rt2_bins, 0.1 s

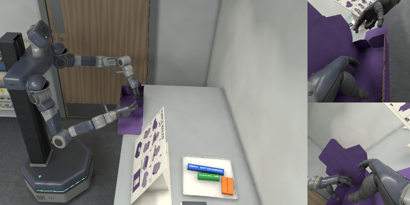R 575 -133 920, 16 98 -14, 98 -15 10, 87, tips 15 -4 124, 24 98 126, 6 98 125, -9 40 65, -21 39 59. L 596 39 858, 0 0 -100, -64 77 0, 84, tips 15 3 124, 24 -96 125, 6 -96 125, -10 -40 66, -21 -39 59. Base. Camera 711 -1566 2001, 2 80 -60, 100 1 4

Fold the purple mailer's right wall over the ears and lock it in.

0 123 120 126 118 118 127 21 128 128 128 128 128 128 128 128 128 128 128 128 128 128 128 128 127 119 128 128 129 32 128 128 128 128 128 128 128 128 128 128 128 128 128 128 128 128 128 128
